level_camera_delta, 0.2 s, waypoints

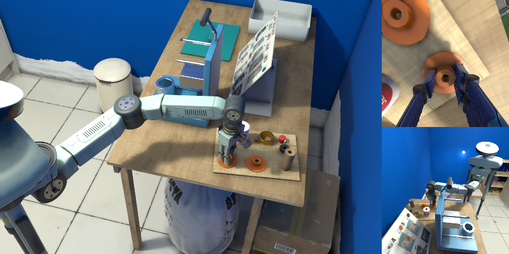R 164 1163 967, 0 100 0, -70 0 -72, 30. Base. Camera 1196, 2 72 69, 100 -2 0

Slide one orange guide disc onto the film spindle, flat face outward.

R491477505500500498495 B500500500
